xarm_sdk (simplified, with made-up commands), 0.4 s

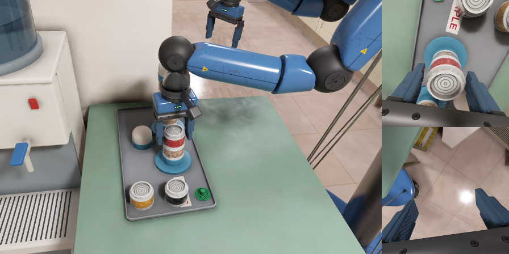R 535 -105 158, 7 5 -100, 97 -24 6, 94. L 513 363 93, 0 0 -100, 78 63 0, 66. Base. Camera 285 931 625, 24 -74 -63, -93 -35 6
right.set_servo_cartesian([534.6, -104.9, 157.5, 176.5, -3.6, 76.1])
right.set_gripper_position(850)
left.set_servo_cartesian([512.7, 363.4, 93.5, 180.0, 0.0, 128.8])
left.set_gripper_position(598)
base.move(0.0, 0.0, 0.0)

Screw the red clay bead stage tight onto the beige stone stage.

right.set_servo_cartesian([534.6, -104.8, 157.8, 176.5, -3.6, 76.1])
left.set_servo_cartesian([512.4, 363.6, 94.0, 180.0, 0.0, 177.0])
